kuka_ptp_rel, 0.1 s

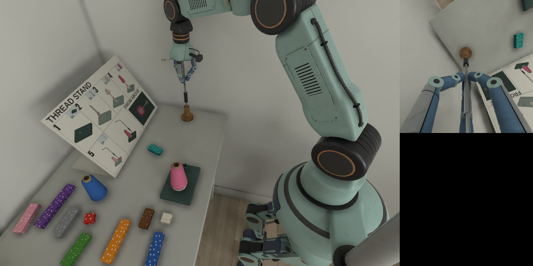R joints 26 29 72 4 72 -61, 512 -241 218, 0 1 -100, 82 57 0, 6, tips 0 -12 147, 10 6 148, -8 5 147. Torso joints 271. Base. Camera 209 419 668, 23 -64 -73, -94 -33 -1

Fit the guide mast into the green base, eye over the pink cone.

GRIP(0.0)
SET_thumb({thumb_x 0.0, thumb_y 4.4, thumb_z -3.5})
SET_index({index_x -9.4, index_y -5.7, index_z -5.5})
SET_middle({middle_x 5.2, middle_y -3.0, middle_z -4.4})
